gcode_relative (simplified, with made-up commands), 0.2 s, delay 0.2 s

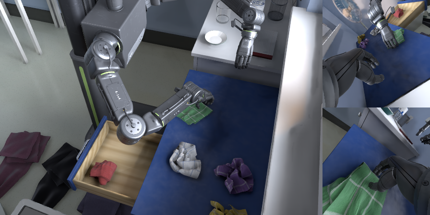R 449 -66 123, 1 3 -100, 36 93 3, 28, tips 12 19 104, 18 60 106, 3 60 105, -11 61 102, -23 62 92. L 568 92 263, 0 1 -100, 3 100 1, 29, tips 13 -19 104, 18 -60 105, 3 -60 105, -10 -61 102, -23 -63 92. Base. Camera 606 -992 1217, -23 60 -77, 95 32 -3

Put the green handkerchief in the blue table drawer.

T1 G91 G1 X0.4 Y-0.8 Z0.0 A0.0 B0.0 C0.0 S17.6
T1 M100 (index) 0.0 -2.4 -0.9
T1 M100 (middle) 0.0 -2.0 0.0
T1 M100 (ring) 0.0 -2.5 0.1
T1 M100 (little) -0.1 -2.0 0.0
T2 G91 G1 X0.0 Y0.0 Z0.0 A0.0 B0.0 C0.0 S29.4
